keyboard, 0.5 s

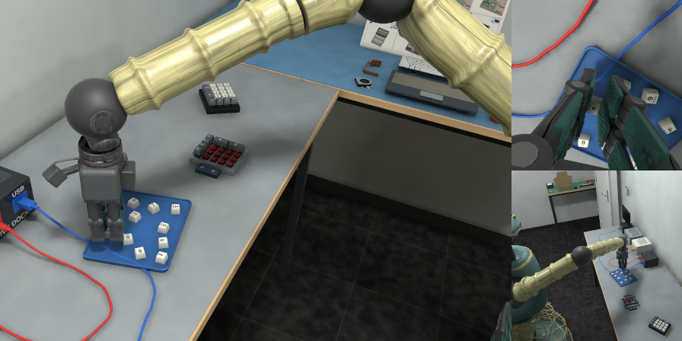R -190 616 635, 0 100 0, -11 0 99, 14. Camera 670, 6 60 80, 100 -10 0

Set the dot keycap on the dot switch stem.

> d67 r18 w91 q21 x5
